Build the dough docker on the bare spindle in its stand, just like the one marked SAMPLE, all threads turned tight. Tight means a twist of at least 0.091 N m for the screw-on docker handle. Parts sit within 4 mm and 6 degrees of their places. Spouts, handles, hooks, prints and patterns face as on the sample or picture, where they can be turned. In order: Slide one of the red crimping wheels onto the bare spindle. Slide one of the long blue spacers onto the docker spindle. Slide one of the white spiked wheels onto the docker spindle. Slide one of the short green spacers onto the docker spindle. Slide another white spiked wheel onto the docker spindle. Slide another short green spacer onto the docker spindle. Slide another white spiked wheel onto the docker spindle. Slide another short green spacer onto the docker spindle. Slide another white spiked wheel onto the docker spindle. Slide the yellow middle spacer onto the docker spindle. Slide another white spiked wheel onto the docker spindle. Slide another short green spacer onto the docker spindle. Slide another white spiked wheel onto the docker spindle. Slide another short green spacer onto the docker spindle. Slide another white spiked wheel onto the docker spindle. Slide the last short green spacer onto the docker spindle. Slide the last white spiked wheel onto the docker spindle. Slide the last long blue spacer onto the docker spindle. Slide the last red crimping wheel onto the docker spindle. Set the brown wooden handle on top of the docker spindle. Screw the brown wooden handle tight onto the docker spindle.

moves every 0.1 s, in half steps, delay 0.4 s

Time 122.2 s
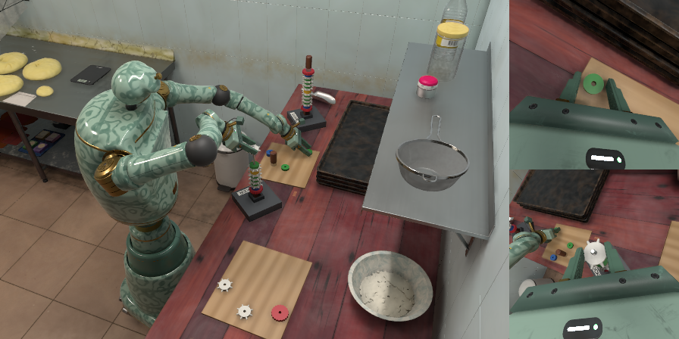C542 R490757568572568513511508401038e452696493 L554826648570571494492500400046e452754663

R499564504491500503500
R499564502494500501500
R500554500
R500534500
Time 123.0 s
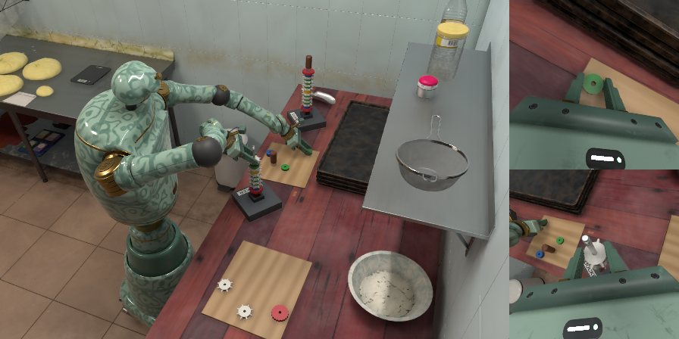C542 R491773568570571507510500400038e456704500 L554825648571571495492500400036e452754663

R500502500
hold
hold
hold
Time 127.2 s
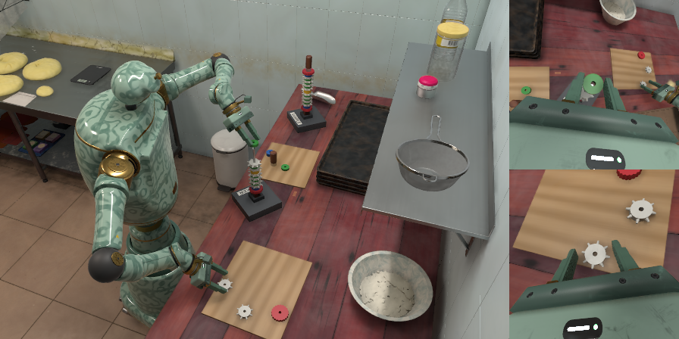C542 R460824466570571498498500400064e389736425 L490748569555569452440492420035e455718667

R500508500 L501512503
L501512503
R500500500 L499510502
L499510502
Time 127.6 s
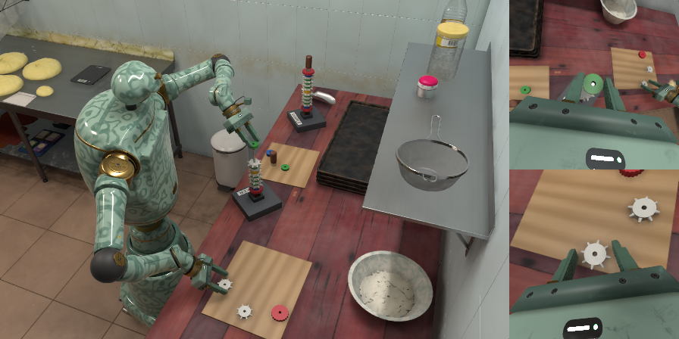C542 R460826466570571500499500400064e391737425 L490750569555569452440492420035e455720667

L499510502
hold
hold
hold
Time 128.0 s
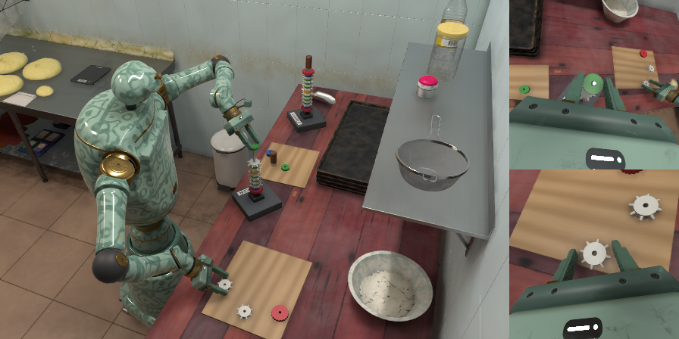C542 R460827466570571500499500400064e391738425 L490753569555569452440492420035e455721668

R499500502500500500471 L498510499504500498500
L499522497508500496500
L498542496511500495500
L497556498512500496500
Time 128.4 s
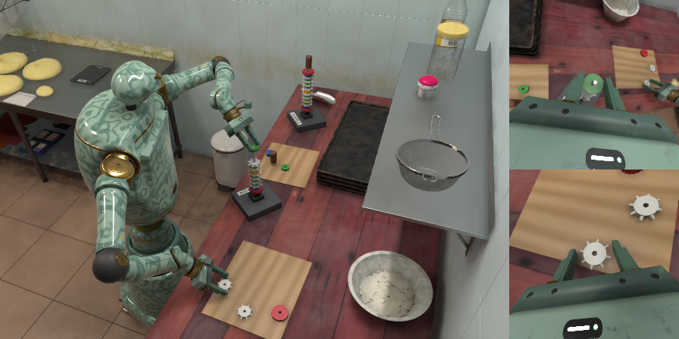C542 R460827466570571500499500400064e391738425 L490755570555569452440492420035e455722668

L497556498
R498498499498500499497 L498546499
R500498500498500499497 L499530502
R500500500500500500497 L499516502
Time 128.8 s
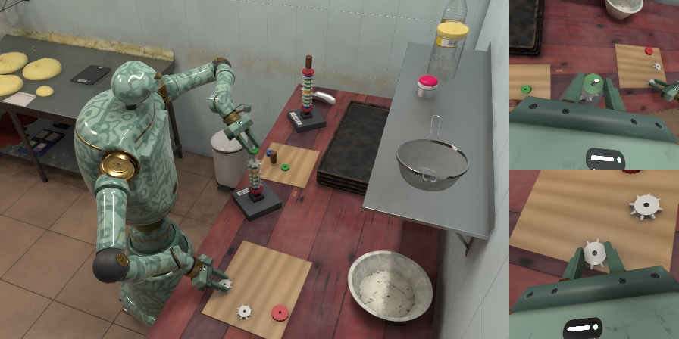C542 R460827466570571500499500400038e392738425 L490759569556570456440497420035e456724666

hold
L498502499500500500511
R500498500500500500497
R500498500500500500497
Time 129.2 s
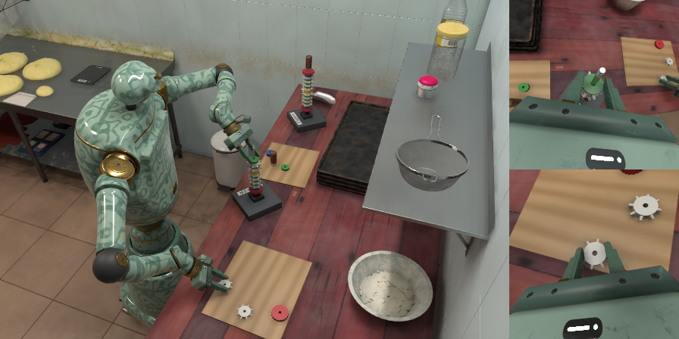C542 R460827466571571499499499400038e392738425 L490769569557571458440500420035e457730664

L499498502
hold
hold
hold
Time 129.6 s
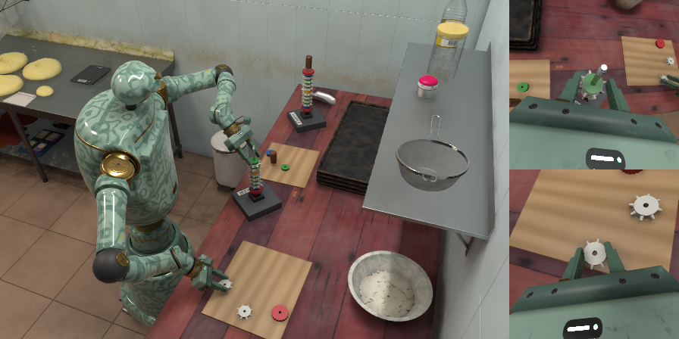C542 R460827466570571499499500400038e392738425 L490770569557571458440500420046e457730664

R499486502 L492486509500502500500
R501468503 L482474522500504500500
R509448508501498498500 L481472548500506500500
R517436517 L494480569500506500500
R528432529500496500500 L525500576500494500500
R539434539500496500500 L556518570500478500500
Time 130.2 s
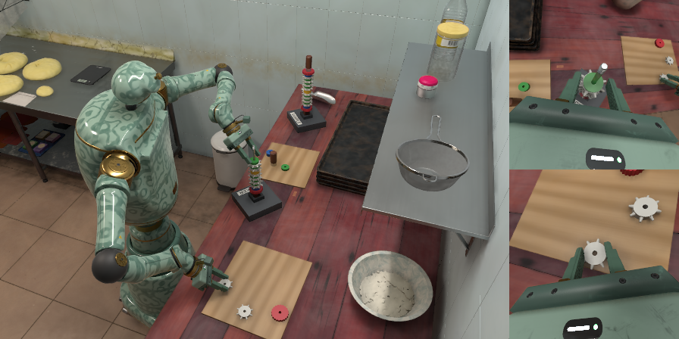C542 R460826466570571499499500400038e391737425 L489768570557571457439500420046e457730665

R547442547501496498497 L571528556500466500500
R552448551501496498500 L570528546500460500500
R551452557501494498500 L564526537500460500500
R551454560501494498500 L560524532500460500500
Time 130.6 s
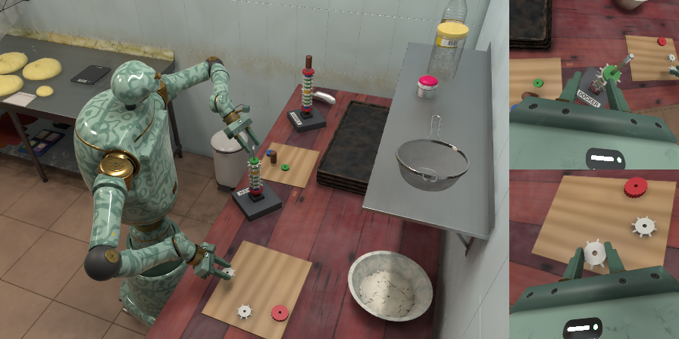C542 R466811472571571501502500400038e389733424 L493767585558571460443500418046e446728678

R547454562503494499500 L557524530501460498500
R544452562 L555524526501460498500
R539450563501496498500 L552524524501460498500e529504464
R535448565 L547524523500460500500
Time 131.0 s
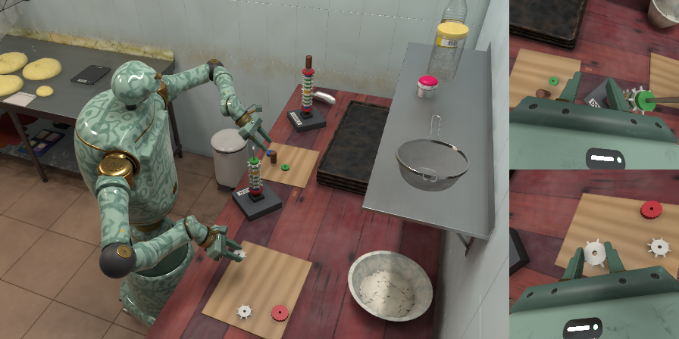C542 R475802482571570504505501400038e397733426 L505772593566571474464500407046e448730677

R528446568503498499500 L543524522500462500500
R522444566503498499500 L540526520501462498500
R517442567 L536526522503462499500
R512442567501498498500 L531528522502460501500
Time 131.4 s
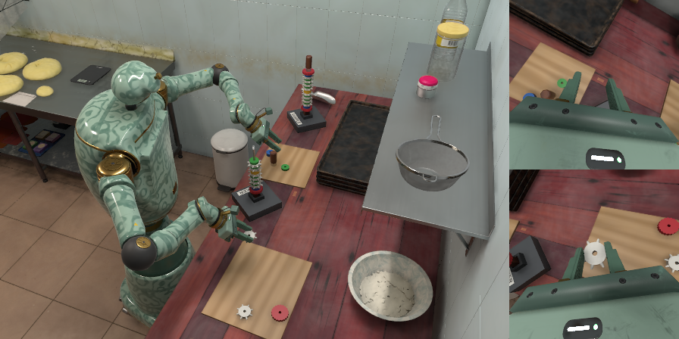C542 R484793495571570507508502400038e411732430 L517777598571571494492500400046e453732670

R507442568e556462541 L525528520500460500500
R504442568503498499500 L520528521501462498500
R499442568 L516528523501462498500
R497442568 L513530524501462498500
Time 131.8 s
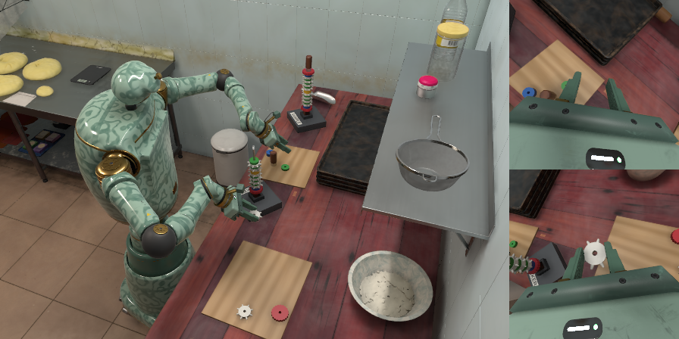C542 R489781509571570509509503400038e424728437 L525783603569571514520500402046e458735662

R495442570 L506532523500462500500
R492446572503500499500 L503532524500462500500
R489448572 L497532525500460500500
R489450572 L495532525501460498500
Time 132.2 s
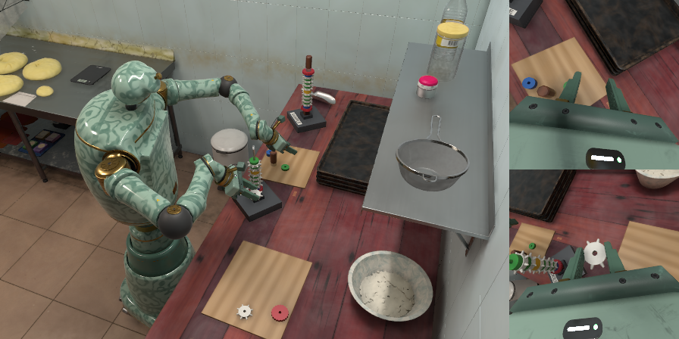C542 R490769523571569510510504401038e435720446 L530789607562571533546500411046e462738654

R489452575 L490534525501462498500
R490456578503498499500 L488538528500462500500
R492462582 L485540529500462500500
R496470583 L483544527500462500500
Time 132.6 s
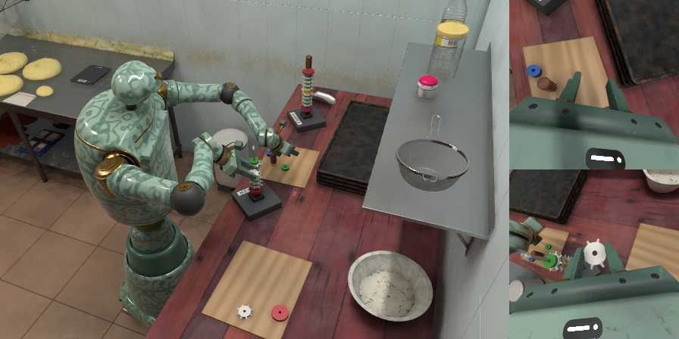C542 R489758537572569511510505401038e444711459 L530796613551571549569500428046e464742646

R503478577 L482550526500462500500
R509488567 L482556526500464500500
R512498552501500498500 L484558520501472498500
R513506538 L485558514501480498500
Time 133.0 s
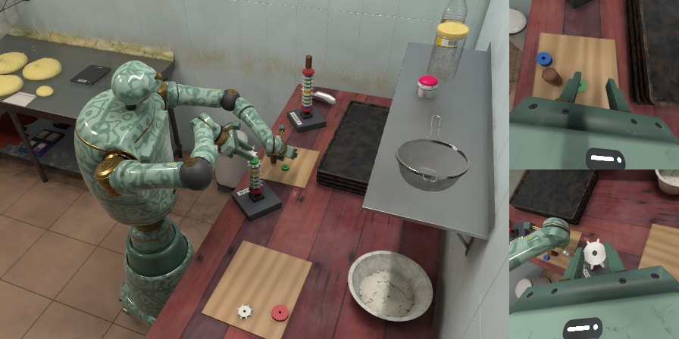C542 R488749556572569512510506401038e451700479 L527806619533571562588500453046e465748638

R508510520 L492544509500488500500
R503512507 L495528504
L498514499
L498504499
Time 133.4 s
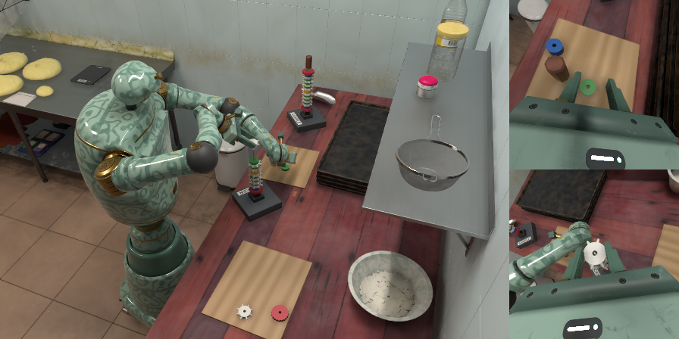C542 R490748567572569512510507401038e454700490 L524818624519570568596500473046e464754632

hold
hold
R498500499 L500498500500498500500
R498504499 L498502499500492500500
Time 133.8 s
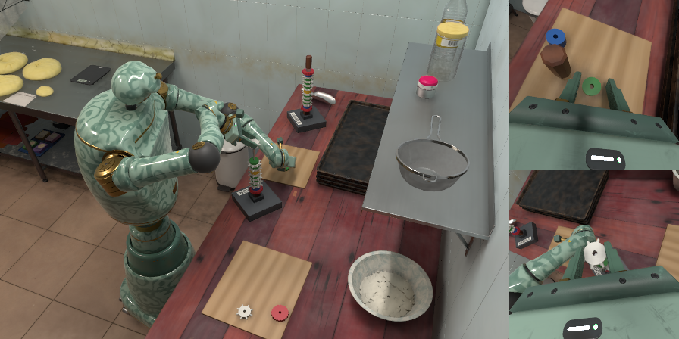C542 R491750568572568512510507401038e454701491 L524822624517571569597500475046e463756630

R499508502 L497508498500486500500
R499510502 L497512498
R500510500 L498512499500496500500
R498512499 L497510501
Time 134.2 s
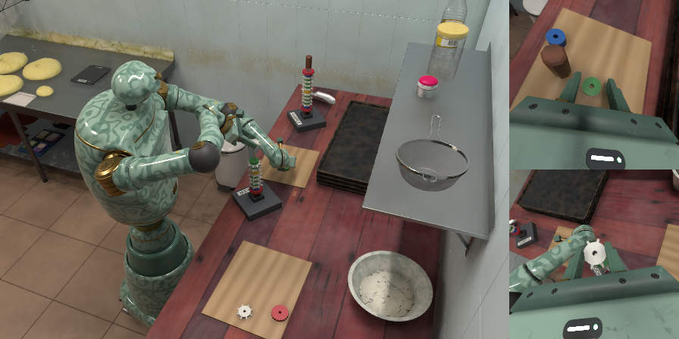C542 R491750568572568512510507401038e454701491 L524822624516571569597500477046e463756628

R497512498 L497510501
R498510496
R498510496 L500502500
R497512498
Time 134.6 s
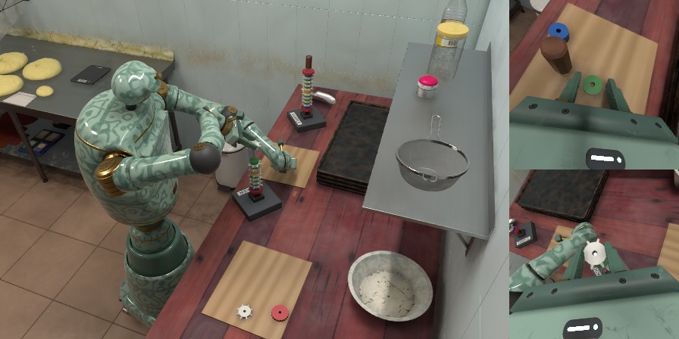C542 R491752568572568512510507401038e454702491 L523825624512571570598501482046e463757625

R497512501
R499508502
hold
R498500499
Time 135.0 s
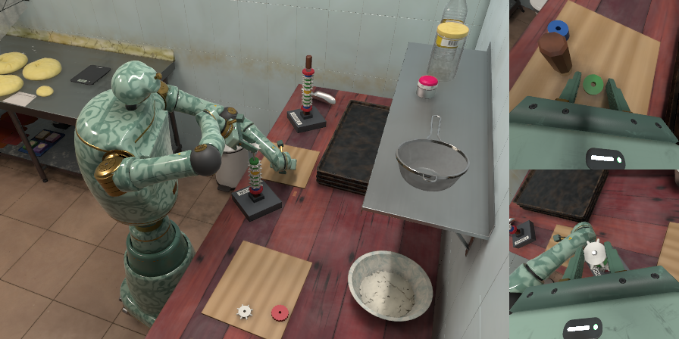C542 R491755568572568512510507401038e455704491 L523826624512571570598500482046e462758624

hold
hold
hold
R499508502497500501500 L500500500501500498484
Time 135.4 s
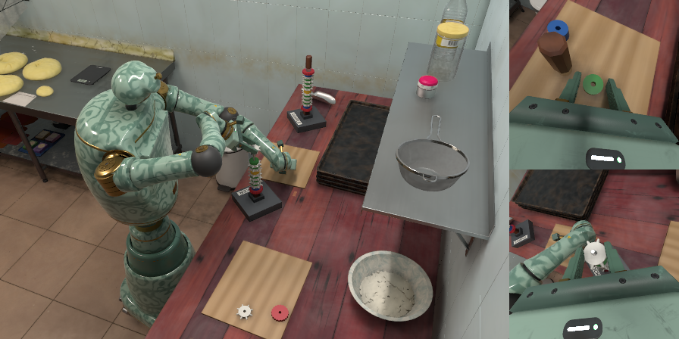C542 R491756568572568512510507401038e455705491 L523826624512571570598500482046e462758624

R501518503493500503500
R501534503491500503500 L498500499
R499544504489500505500
R498546503493500503500
R499538502
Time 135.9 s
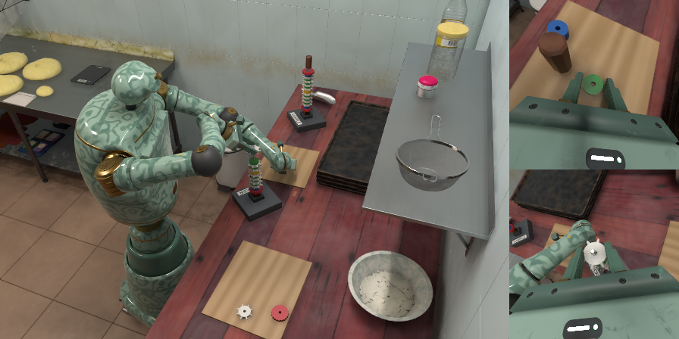C542 R491758568571569511510505401038e456705492 L523826624513570570598500482033e462758624

R498524499
R498514499
hold
R500502500500500500526
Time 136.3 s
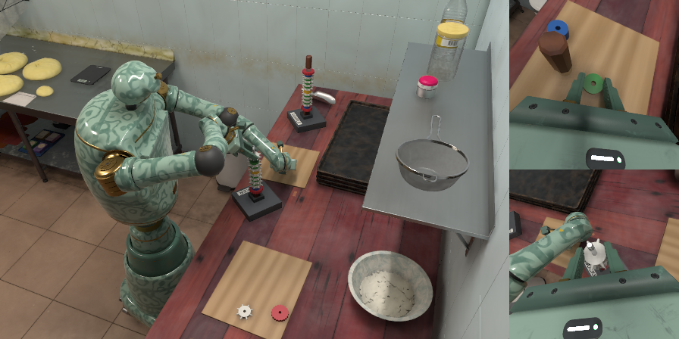C542 R491767569570571507510500401038e457709496 L523826624513570570598500482033e462758624

hold
R500500500
hold
hold
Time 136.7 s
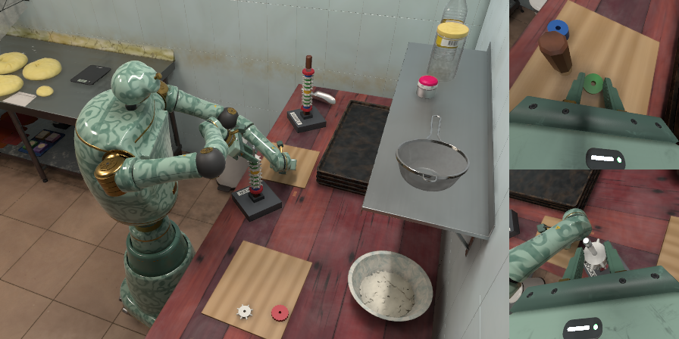C542 R491769568570571507510500401038e457711496 L523826624513570570598500482033e462758624

hold
R489488498 L500482500e505482513
R478478490 L501460498500504500500e511474527
R466474472 L505432496500512500500
R458480452 L508418488498520499500
R462494432 L514414483500528500500
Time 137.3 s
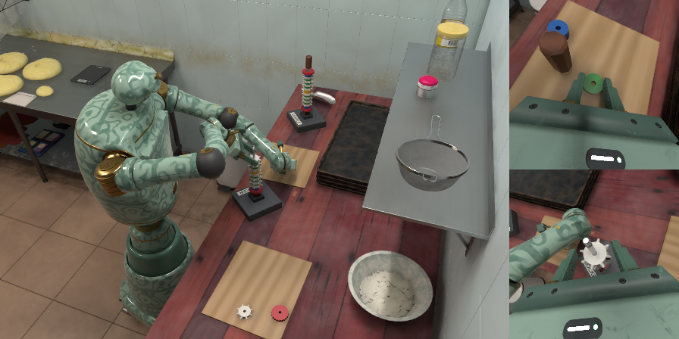C542 R491769568570571507510500401064e457711496 L523826624513570570598500482033e462758624

R474510419498502499500 L515422479500534500500
R490522413498504499500 L515434479500538500500
R500530412499506502500 L512442479501538498500
R509534416499506502500 L509450480501538498500
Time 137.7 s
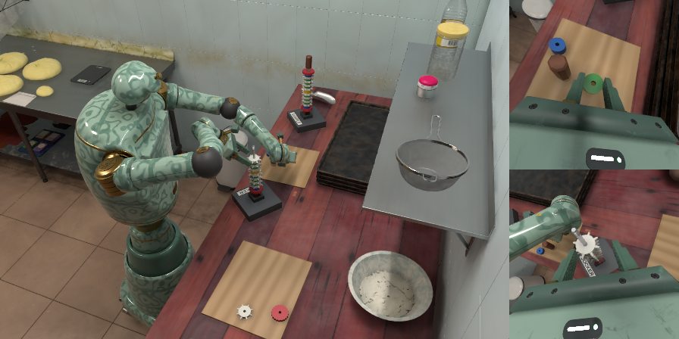C542 R483765560570571508511500401064e455705488 L525810621523571567595499468033e465749634

R516538417500506500500 L506452477500538500500
R520538419500506500500 L503454478498538499500
R520538419500508500500 L498454479498538499500
R520538419498508499500 L492454480499538497500
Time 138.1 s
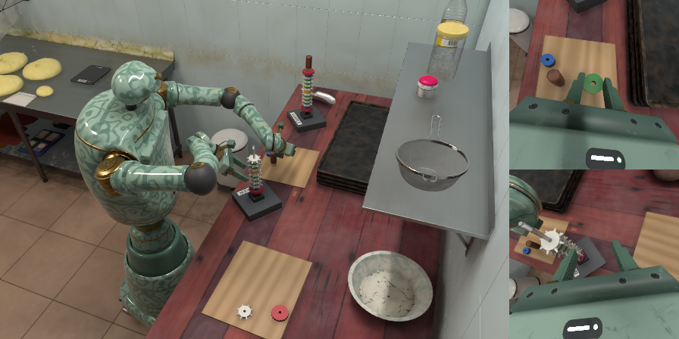C542 R482771542570571505507500400064e451709471 L528797617541570559583499444033e465743643

R518538418498508499500 L488454479500538500500
R514538417500506500500 L482456477500538500500
R512538416500506500500 L477454477498538499500
R505536416500506500500 L471454475498538499500
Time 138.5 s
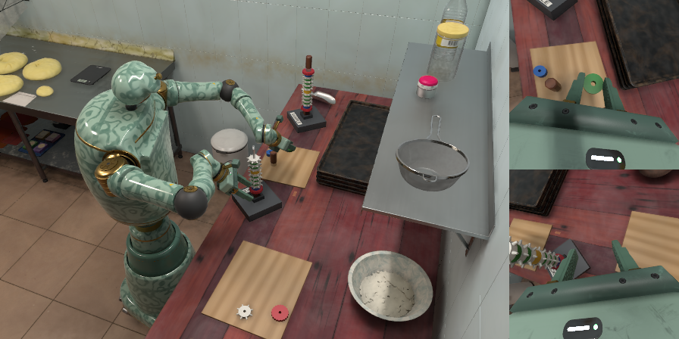C542 R485778527570571502503500400064e446715459 L528789613554570546567498425033e464740649

R500534415500506500500 L468454476498538499500
R496534414500504500500 L465452473498538499500
R494534413498504499500 L462454471498538499500
R489532414498504499500 L459454467498538499500
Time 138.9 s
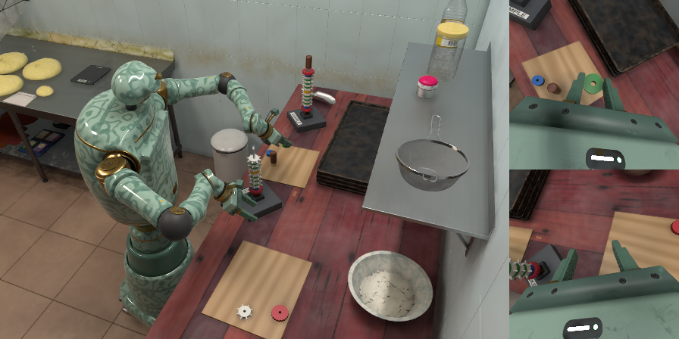C542 R488786510570571499499500400064e435722446 L524779608566569529543497410033e461736657

R487530413500504500500 L461454465497538501500
R486530415500504500500 L459454464499538502500
R484530414500504500500 L459454464498538499500
R483530415500504500500 L457454463498538499500
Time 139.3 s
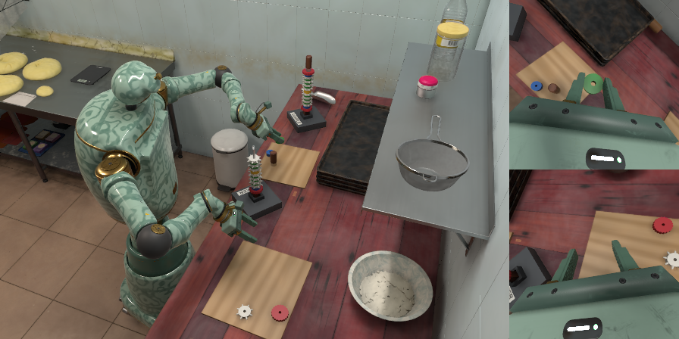C542 R487793492570571497495500400064e422726435 L516770602572569510517496402033e456732665

R483530415500504500500 L456456462497538501500
R484532414500504500500 L457456460497538501500
R486532415 L458456459497538501500
R486536418500504500500 L457458456497538501500
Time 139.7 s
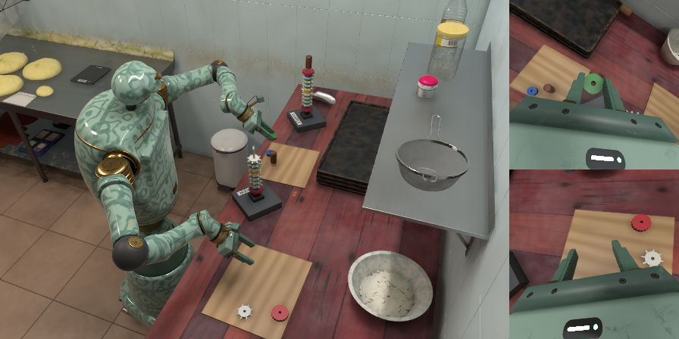C542 R484800472570571495492500400064e403729427 L506759594572568486486495401033e452728672

R485542419 L458462449497538501500
R485546427 L462470442499534502500e512482486
R487552435500502500500 L468480437499530502500
R491552453 L479492439498520499500
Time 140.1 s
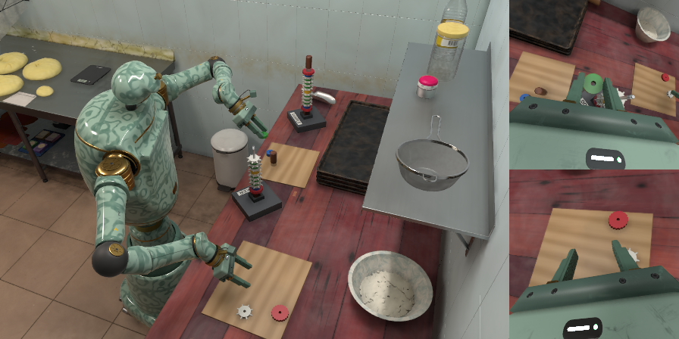C542 R481807456570571494491500400064e394730425 L499751586566568469463494407033e450726674

R495548472500502500500 L490504452498510499500
R497536486 L497510473500504500500
R499524494 L498512492
R498510499 L497508501
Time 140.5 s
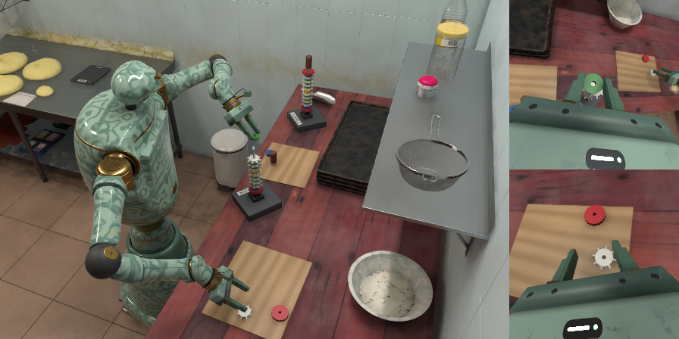C542 R478818441570571492489500401064e389732424 L491746573557568453441493419033e454722669

hold
hold
hold
R499500502 L500502500
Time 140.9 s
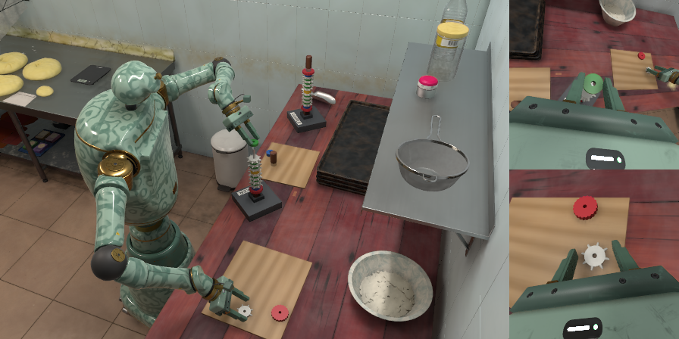C542 R478824439570571492488500401064e392734425 L490748569556568452440493420033e456723666

R499504504 L500506500
R499506504 L498510499
R501510503500502500500 L498510499
R500512500 L499510502
R500512500 L501512503
R498508499 L501512503
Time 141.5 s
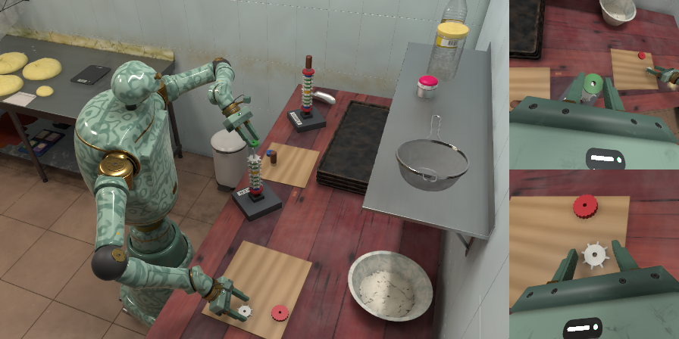C542 R477824439570571492488500401064e392734425 L490749569556568452440493420033e456724667

L501510503
R499500502 L498510503
L499512502
L499510502
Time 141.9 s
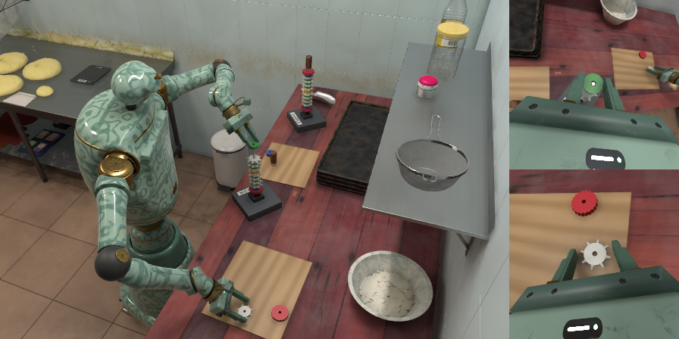C542 R478827439570571491487500401064e394735425 L490751569556568452440493420033e456726667

L500506500
hold
hold
hold
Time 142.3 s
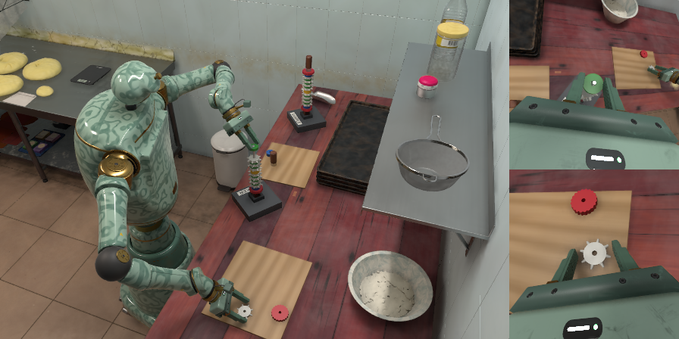C542 R477827439570571491487500401064e394736425 L490754570556568452440493420033e455727667

R500498500500500500471 L498512499504500498500
L498526499509500497500
L498540496511500498500
L498542496508500498500
L498534499
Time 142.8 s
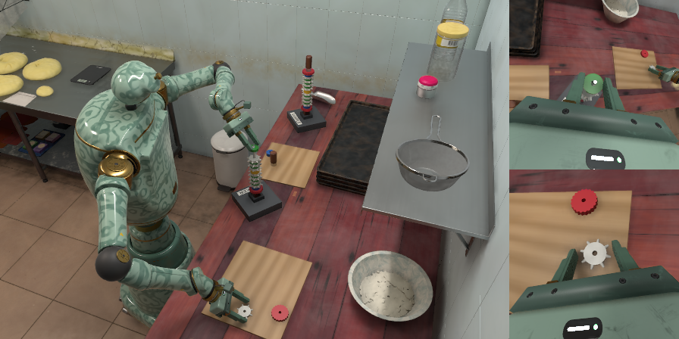C542 R478827439570571491487500401064e394735425 L490755570556568452440493420033e456728667

R499500502500500500497 L497520501
R499500502500500500497 L499508502501500498500
R498500499500500500497 L499502502501500498513
R498500499500500500497
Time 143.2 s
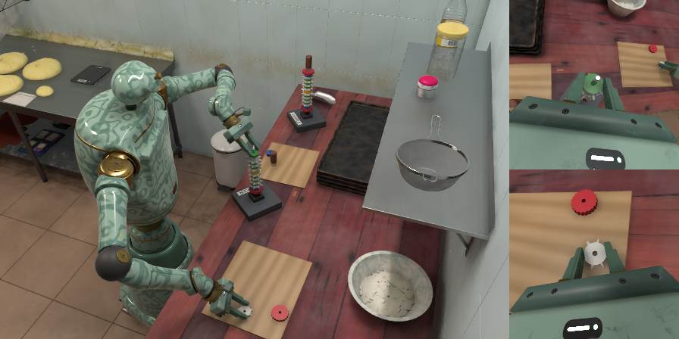C542 R478827439570571491487500401038e394735425 L490762569557570457440499420033e457731665

R500500500500500500497
R499500502500500500497
R500500500500500500497
R500500500500500500497
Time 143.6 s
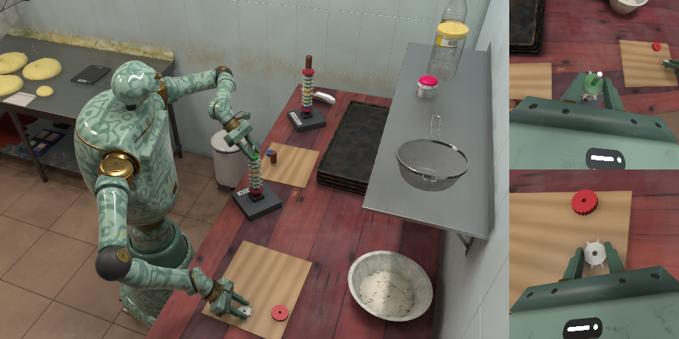C542 R478827440570571491487500401038e394735425 L490765569558570457440501420039e457732664

R500500500500500500497
R500500500500500500497
R500500500500500500497
R500498500 L497498501
R499482502 L492490504500502500500
R501460506 L486480513500504500500
R505436518500498500500 L482474522500512500500
R508422535 L481476531500518500500
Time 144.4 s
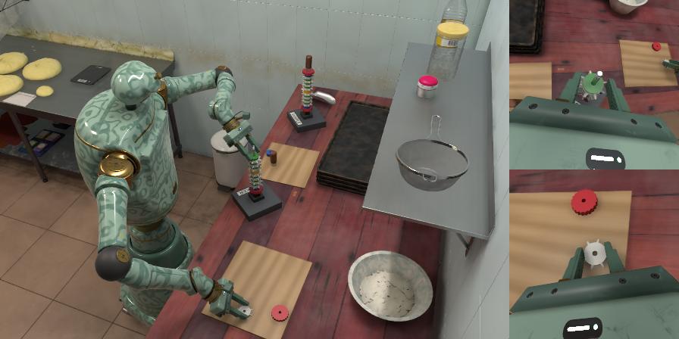C542 R477827439570571491487500401038e394735425 L490765569557570457440501420046e457732665

R513416555500496500500 L490492542499524502500
R519418571501496498500 L501510552499526502500
R522426584501496498500 L510524563500518500500
R522432591501496498500 L514532571500508500500
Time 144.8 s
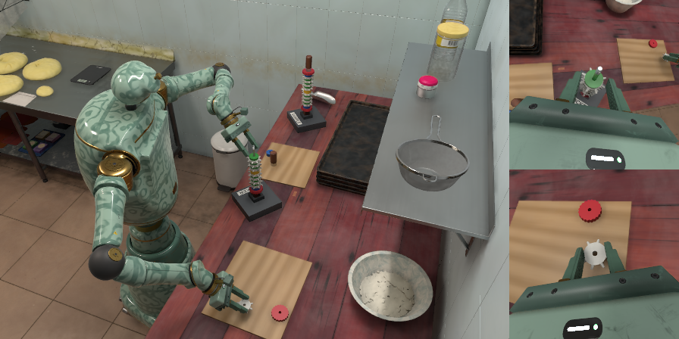C542 R478816443570571492488500401038e389731424 L487760573554570453434501425046e453730671

R521438592501494498500 L518536573500500500500
R522440595503494499500 L518538576500494500500
R522440598503494499500 L518538576502488501500
R522440598 L517540577502486501500
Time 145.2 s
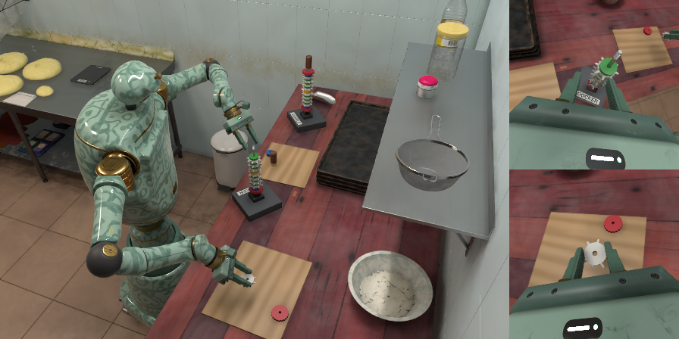C542 R483800460571571494491501400038e392729424 L488764585547570447425500434046e440732683

R519442596501496498500 L515540576500484500500
R516442596502494497500 L515540576500484500500
R513440597503494499500 L512542574500484500500
R511440597503494499500 L513544572500482500500
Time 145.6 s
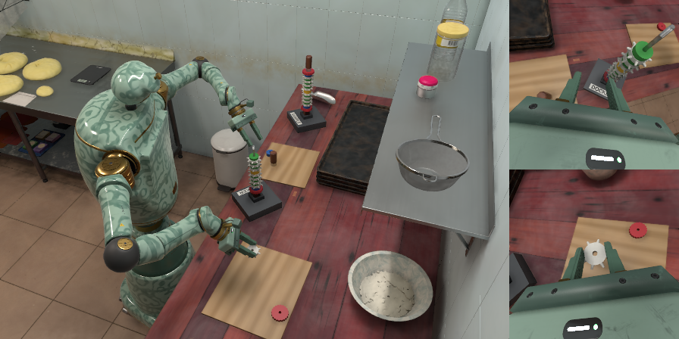C542 R487788479571570498495502400038e405727428 L492772601550571450430500429046e428733691

R507440599503494499500e577460551 L515546573500480500500
R502440599501494498500 L516548572502480501500
R498440598501494498500 L517552567502480501500
R495442599503494499500 L519552564501480498500
